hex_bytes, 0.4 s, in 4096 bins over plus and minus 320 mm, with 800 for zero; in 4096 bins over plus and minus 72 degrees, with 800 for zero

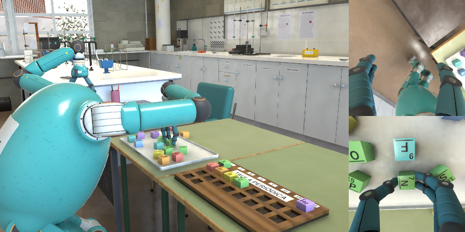R -28 458 1458, 0 100 0, -49 0 87, 31, tips 0 -25 145, 12 23 146, -12 23 147. L -481 273 1693, -1 100 0, 97 1 -25, 126, tips 0 75 145, 12 -74 147, -12 -74 147. Base. Camera 1251, -1 23 97, 100 2 0

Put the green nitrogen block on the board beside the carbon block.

8018007CA800800800DFD800800800800800800800800800800800800800800800000800800800800800800800800800800800800
